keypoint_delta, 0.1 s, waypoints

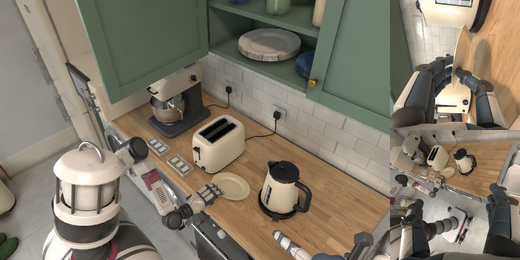R 197 597 276, -1 66 75, 88 37 -31, 126, tips 0 -75 145, 23 74 147, 0 74 147, -23 74 147. L 19 1037 761, 82 4 57, -3 100 -1, 0, tips 0 8 144, 23 -9 147, 0 -8 147, -23 -8 147. Camera 2045, -5 66 75, 100 8 0

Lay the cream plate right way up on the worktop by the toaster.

R500500500499501500499501500 L500503501500507499500498499t500477488i500519491m500519490r500518491
